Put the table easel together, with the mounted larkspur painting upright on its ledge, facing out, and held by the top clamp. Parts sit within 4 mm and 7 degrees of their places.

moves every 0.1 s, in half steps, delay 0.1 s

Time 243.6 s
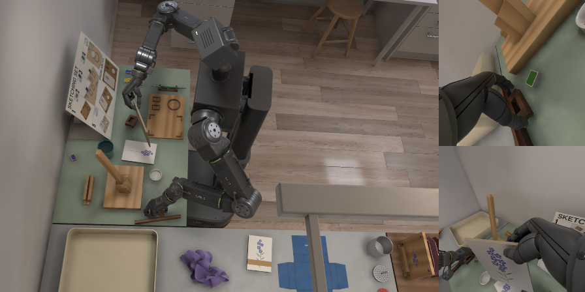C562 R465847465534567434409505459001t513530604i519545605m506544605r492536547l482535543e492829575 L492922380505596471599500517065t513499605i520421606m505420605r492466555l482467550e576848370

L478452523512520481500
L474456522515526478500
L472462521517530474500
L473466519517532474500
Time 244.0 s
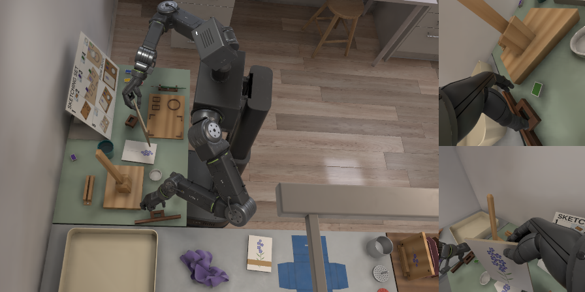C562 R465847465534567434409505459001t513530604i519545605m506544605r492536547l482535543e492829575 L489914384512596476599489506067t513501605i520421606m505421605r492466556l482467550e568843360

L475470514517534474500
L477474510516534476500
L478478506516534476500e429452461
L480480503515534478500e444464473
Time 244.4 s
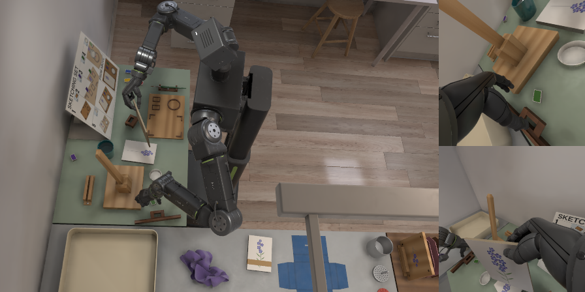C562 R465847465534567434409505459001t513530604i519545605m506544605r492536547l482535543e492829575 L484909387522596482595475484067t513501605i520421606m505421605r492466556l482467550e553834348

L483484500516536481500e457474483
L485488494516536481500e460480486
L488490491517538483500e467486491
L491494490517538485500e474494494
